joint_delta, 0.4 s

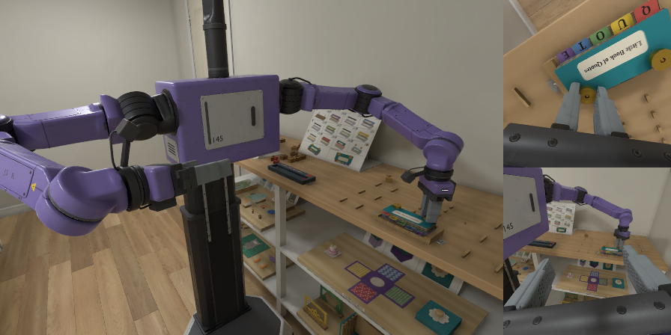R joints 141 89 30 117 150 86 -135, 371 -202 327, -18 98 -7, 95 19 23, 94. L joints 78 72 85 91 60 88 -135, 495 431 56, 0 0 -100, -78 63 0, 22. Torso joints 825. Base. Camera 821 -390 505, -79 50 -35, 55 83 -5

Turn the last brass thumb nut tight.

L504502501502499506505510 B500500500
